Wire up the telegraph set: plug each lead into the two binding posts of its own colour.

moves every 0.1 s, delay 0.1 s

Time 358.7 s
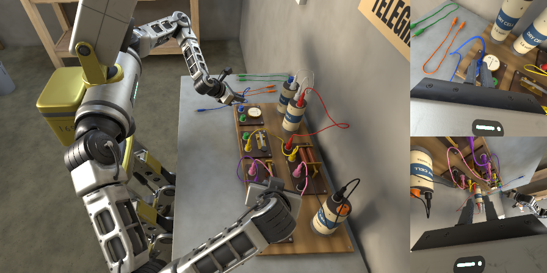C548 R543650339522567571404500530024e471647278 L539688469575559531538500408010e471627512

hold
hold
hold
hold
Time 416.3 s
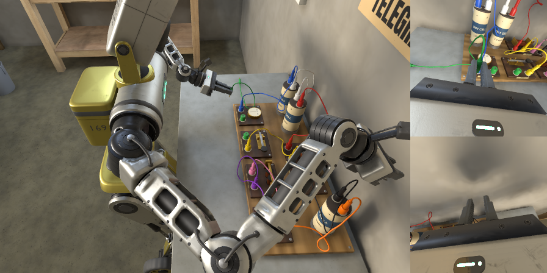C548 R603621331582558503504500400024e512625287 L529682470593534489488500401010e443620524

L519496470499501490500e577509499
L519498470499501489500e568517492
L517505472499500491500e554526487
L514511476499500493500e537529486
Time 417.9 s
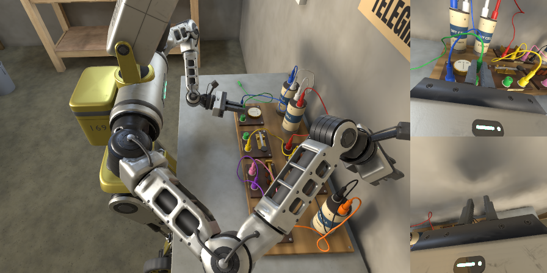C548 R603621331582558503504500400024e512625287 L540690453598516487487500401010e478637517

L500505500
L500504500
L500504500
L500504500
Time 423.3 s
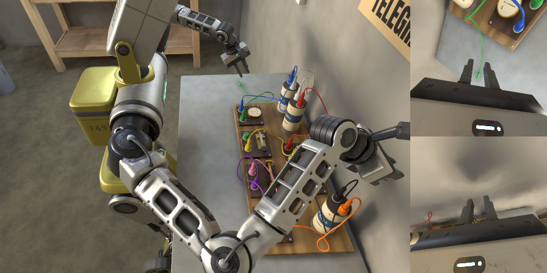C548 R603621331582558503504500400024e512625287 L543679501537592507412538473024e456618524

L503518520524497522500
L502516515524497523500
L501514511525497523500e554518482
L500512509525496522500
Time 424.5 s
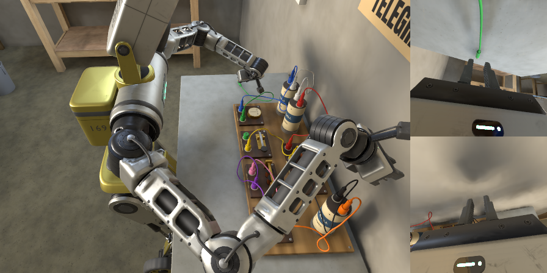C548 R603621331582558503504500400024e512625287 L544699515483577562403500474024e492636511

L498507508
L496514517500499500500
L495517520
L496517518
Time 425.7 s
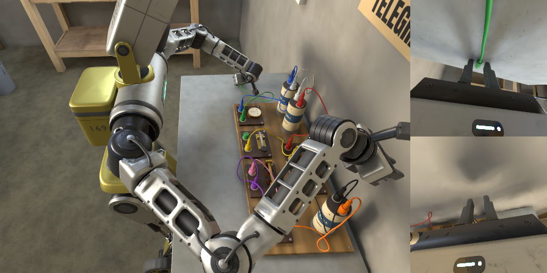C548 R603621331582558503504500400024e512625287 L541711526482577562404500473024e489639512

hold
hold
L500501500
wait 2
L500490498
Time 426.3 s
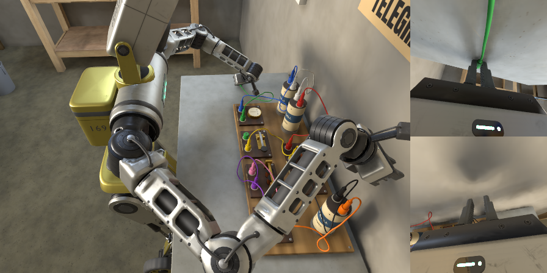C548 R603621331582558503504500400024e512625287 L542711526483576562404500473010e489639512

L500479494498499499500
L500470483491498497500
L498466469483496495500
L499464457478495493500
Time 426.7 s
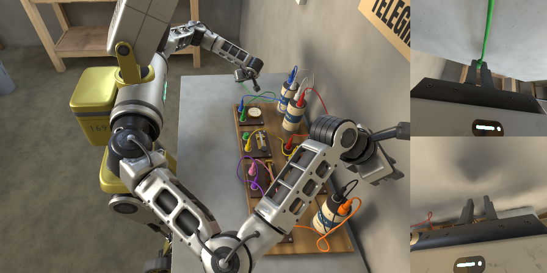C548 R603621331582558503504500400024e512625287 L542701520484582554404501471010e485634515

L499464449475495493500
L499463446475496492500
L498462447476496492500e489486507
L498462447478495492500e493486505
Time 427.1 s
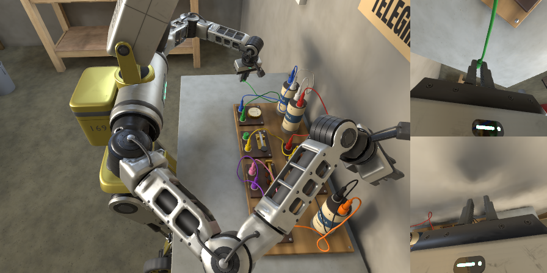C548 R603621331582558503504500400024e512625287 L541685498493597521406501465010e480628519

L499461447478495492500
L499461447478496492500
L499463446478496491500
L499467443478496490500
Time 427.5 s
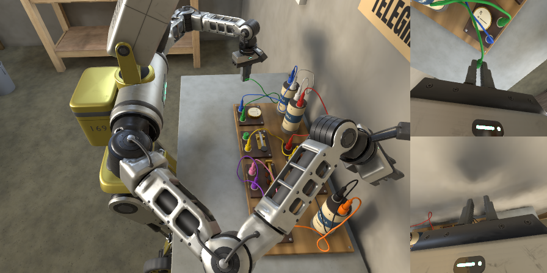C548 R603621331582558503504500400024e512625287 L541669476505599490409500459010e478624520

L499474441477495489500
L499487440476495489500
L499502442476496488500
L500518448478496488500
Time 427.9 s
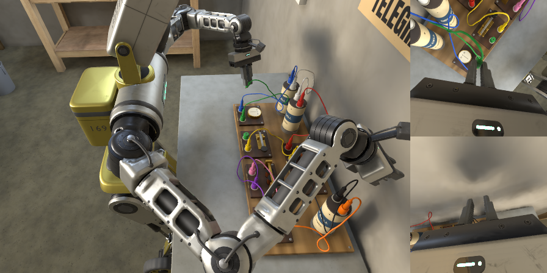C548 R603621331582558503504500400024e512625287 L540660450523588459412500452010e475626521

L499529456481496490500
L499529468486497493500
L499525480490498495500
L499523485492499495500e495515498
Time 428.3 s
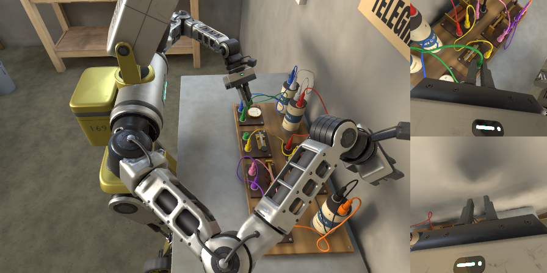C548 R603621331582558503504500400024e512625287 L540671434536572441415500448010e473631521

L500525487494499496500e495524495
L500527489496499497500e496527493
L500527492498499498500
L500524494
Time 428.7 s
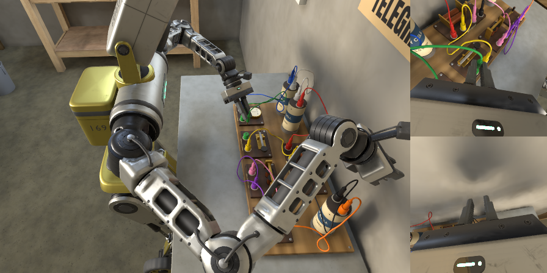C548 R603621331582558503504500400024e512625287 L540683429540565436415500447010e471641518

L500518497
hold
L500502500
hold
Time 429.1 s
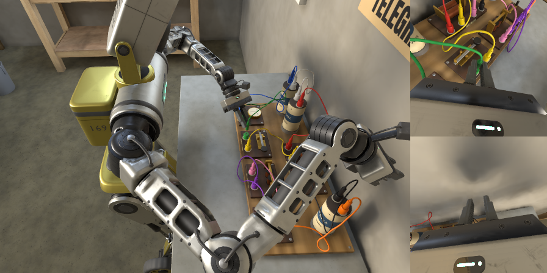C548 R603621331582558503504500400024e512625287 L540689427541565436416500446010e471644517

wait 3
L500502500
L500505500
L500506500
L500505500
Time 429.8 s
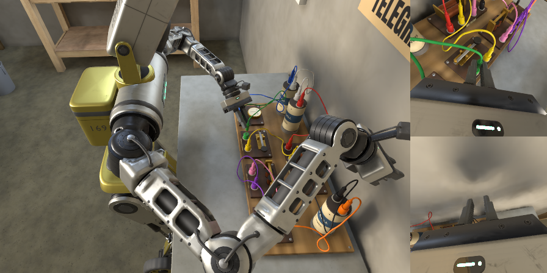C548 R603621331582558503504500400024e512625287 L540690427541565436416500446010e471644517

L500505500
L500505500
L500504501
L500504501
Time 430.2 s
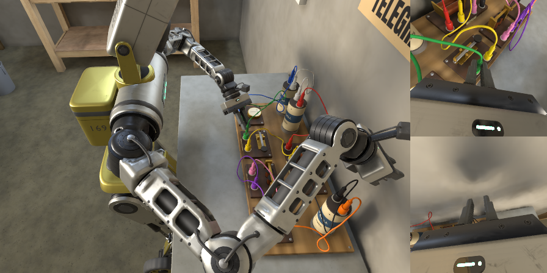C548 R603621331582558503504500400024e512625287 L540692427541565436416501447010e471645517

hold
L500501500
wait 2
L500505500
L500508500
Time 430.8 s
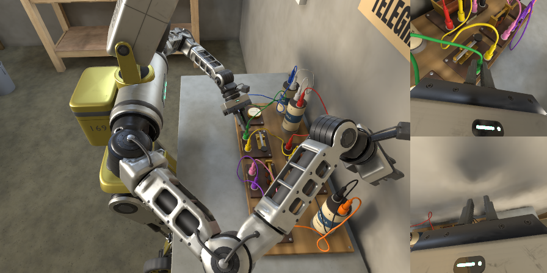C548 R603621331582558503504500400024e512625287 L540693428541565436416501446010e471646516

L499510500501500501500
L499511500
L498514500502500502500
L498515501
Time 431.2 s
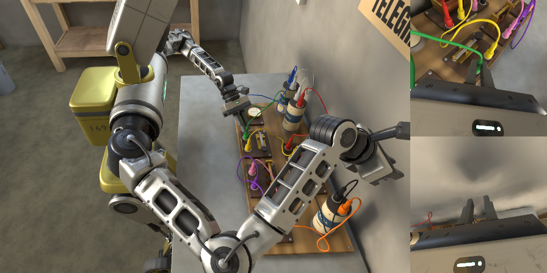C548 R603621331582558503504500400024e512625287 L540695427541565436416501446010e471647516

L498514501
hold
hold
L499508500502500503500
L499503500501500502500
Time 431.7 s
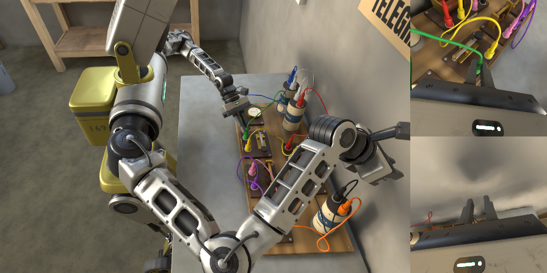C548 R603621331582558503504500400024e512625287 L540696427542564436416501446010e470647516

L500500500
L500498500500500501500
hold
hold
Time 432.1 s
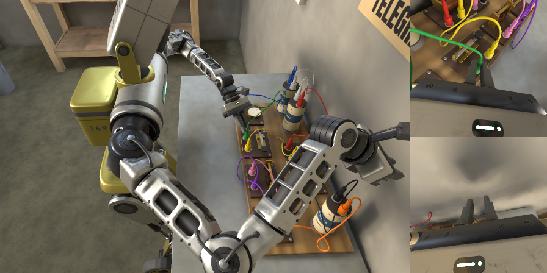C548 R603621331582558503504500400024e512625287 L540696427541565436416500446010e471647516

L500500500
hold
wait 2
L500500500500500500514
hold
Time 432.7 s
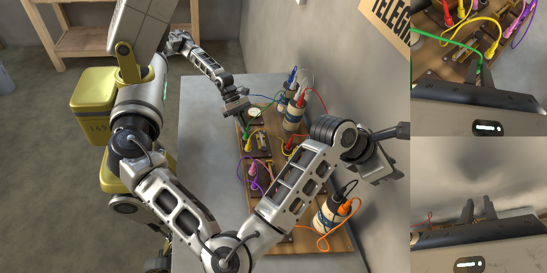C548 R603621331582558503504500400024e512625287 L540696427541565436416500446023e471647516

hold
hold
L498496502
L495487506500501500500
L493479511501503498500
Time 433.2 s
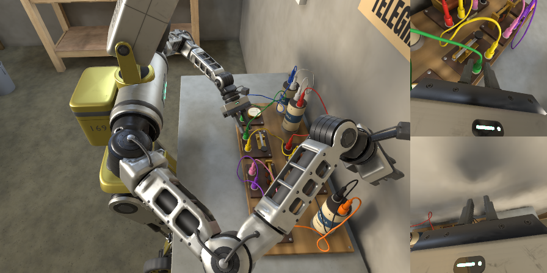C548 R603621331582558503504500400024e512625287 L539694428541565436416500446024e470645517

L490477514503508494500
L488478514505513490500
L489481513506516488500
L490484512506517488500
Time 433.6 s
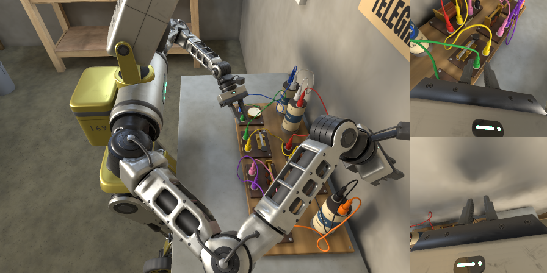C548 R603621331582558503504500400024e512625287 L535684434539564434410512459024e464633522

L490486512506517488500
L490488511506517487500
L489489511507517487500
L489489512507518487500
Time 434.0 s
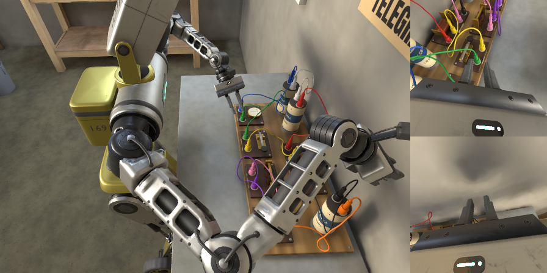C548 R603621331582558503504500400024e512625287 L531678439533564431407532485024e459625524

L488489512507519486500
L488489513507519485500
L487488513508520485500
L487487514508521485500
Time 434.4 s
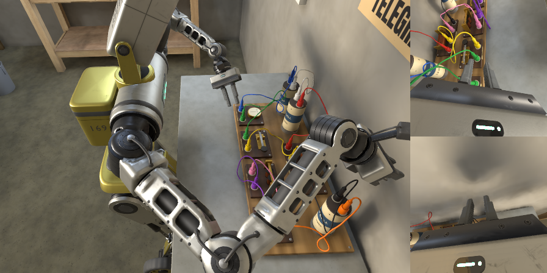C548 R603621331582558503504500400024e512625287 L525673445527565429415551515024e454616524

L486486515508522484500
L485486516509523483500
L484485517509524482500
L483484518509525481500
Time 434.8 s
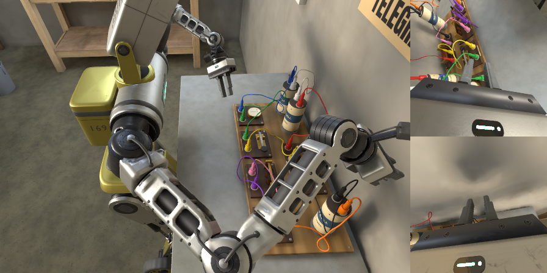C548 R603621331582558503504500400024e512625287 L519667451520569430440565547024e447607523

L483483519510525481500e479483494
L482483519510526481500e477488494
L482484519510526481500
L482484519510526481500
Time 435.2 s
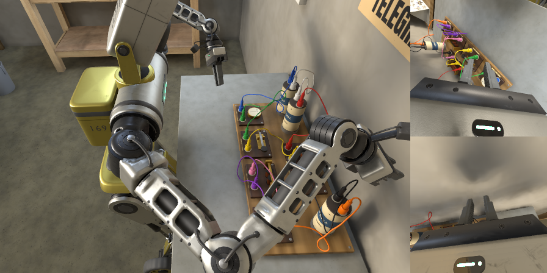C548 R603621331582558503504500400024e512625287 L511659460514574434483567572024e437600520

L483483519510526481500
L483483519510526481500
L483484519510526481500
L483484519510526481500
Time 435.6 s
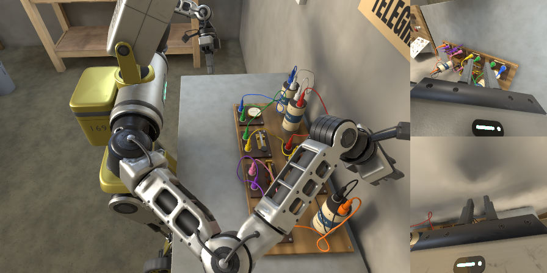C548 R603621331582558503504500400024e512625287 L503652468512580441531553579024e426597516

L483484518510526481500
L484485517510526481500
L485486517510526481500
L487487515509524483500
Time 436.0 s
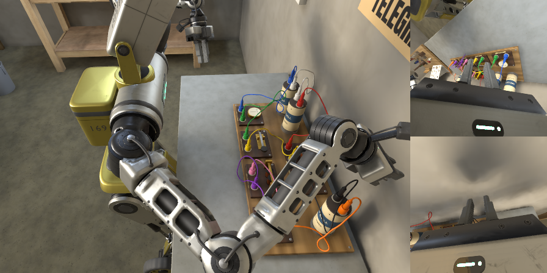C548 R603621331582558503504500400024e512625287 L496645476515585449572527564024e415599511

L489489512507520485500
L491491510506516488500
L492492509505512492500
L494494507503508495500
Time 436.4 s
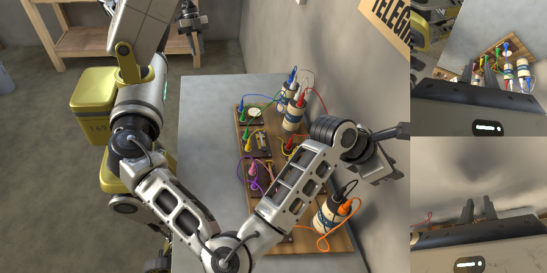C548 R603621331582558503504500400024e512625287 L491640481519586453590503543024e409603508

hold
hold
hold
R495496499502502502500
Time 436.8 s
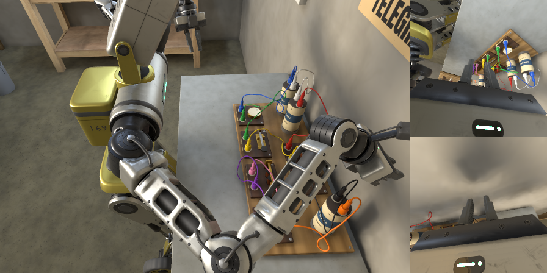C548 R603621331582558503504500400024e512625287 L490639483519587454592500538024e408603507

R488492498506505504500
R479495496511509508500
R470503494516513512500
R462510493520516515500
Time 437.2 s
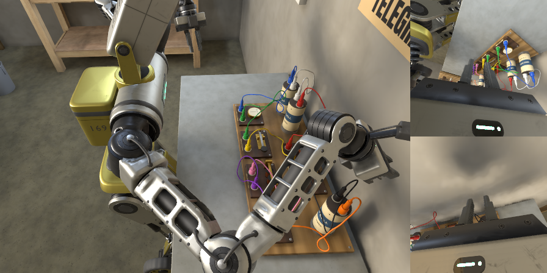C548 R596620330576564503493512401024e511624286 L490639483519587454592500538024e408603507

R456514492522517517500
R452517491522518518500
R449518490522518518500
R447519490523518518500
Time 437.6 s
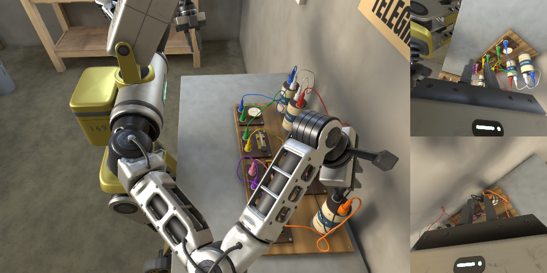C548 R577626326560580508462537415024e502625279 L490639482519587454592500538024e408603507

R446520490523519518500
R446520490523519518500
R446519490522518517500
R451517491520515516500
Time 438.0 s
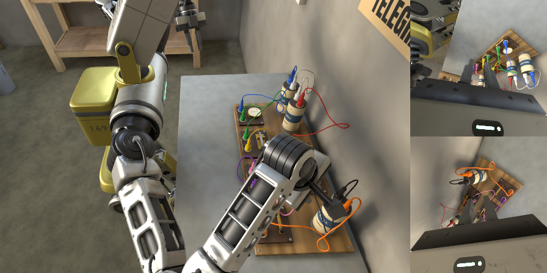C548 R553634321542588523431547445024e480623267 L490639482519587454592500538024e408603507

R456515493518513514500
R457515494518514514500
R456515493518515515500e434450510
R453515491520516515500e440468516
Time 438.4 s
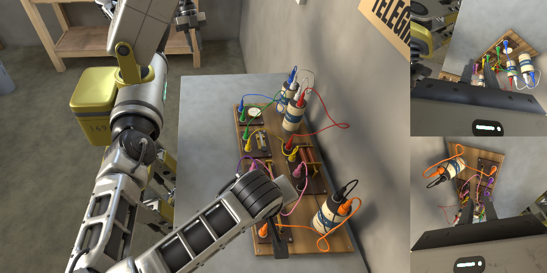C548 R533641318529587539412541475024e449601267 L490639482519587454592500538024e408603507

R451516490522517516500e443480519
R452516491522518516500e450485521
R455516492521517516500 Le500503501
R462513493518514515500
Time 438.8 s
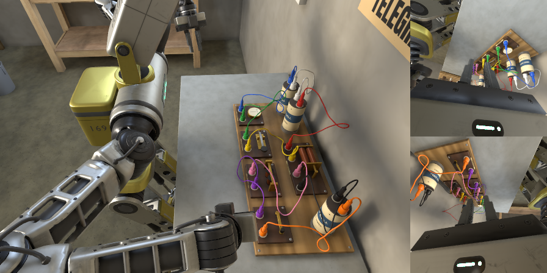C548 R513648314524577559403521511024e427594276 L490639482519587454592500538024e408603508

R469511495515512512500
R476509496510508509500
R482506497506505506500
R491503498503502503500
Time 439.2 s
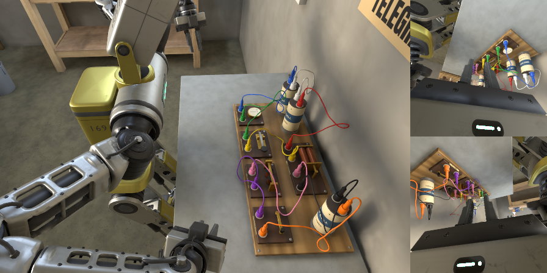C548 R500652312522568570404502529024e419592281 L490639482519587454592500538024e409604508

hold
hold
hold
hold
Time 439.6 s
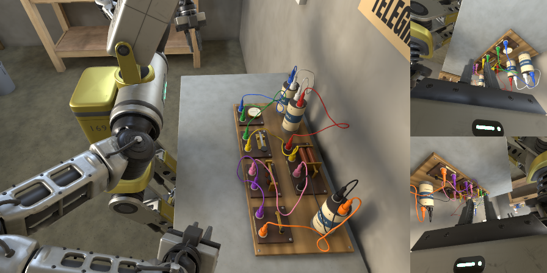C548 R499652312522567571405500530024e419592281 L490639482519587454592500538024e409604508

hold
hold
hold
hold
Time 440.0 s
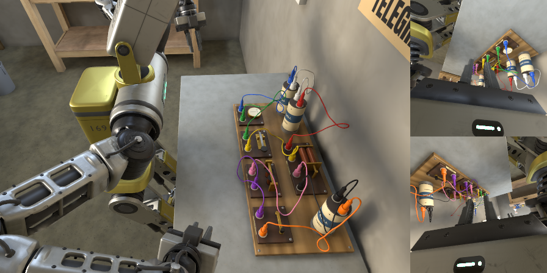C548 R499652311522567571405500530024e419592281 L490639482519587454592500538024e409604508

hold
hold
hold
hold
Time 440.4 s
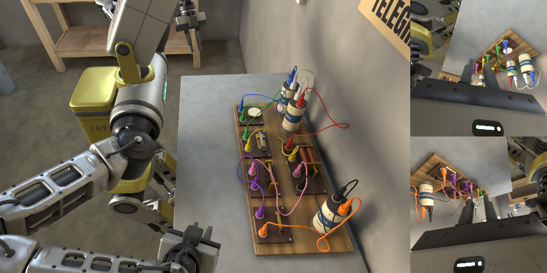C548 R499652311522567571405500530024e419592281 L490639482519587454592500538024e409604508

done
